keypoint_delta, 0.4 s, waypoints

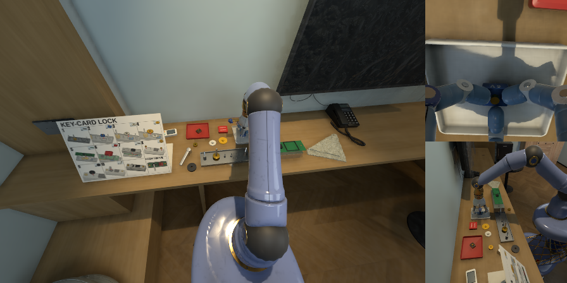R 186 686 616, 1 100 0, 37 0 93, 16, tips 0 -16 132, 14 8 133, -14 8 132. Camera 701, 0 78 63, 100 0 0

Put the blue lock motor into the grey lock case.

R500500499503501510496501491t500505500i496497500m504498500
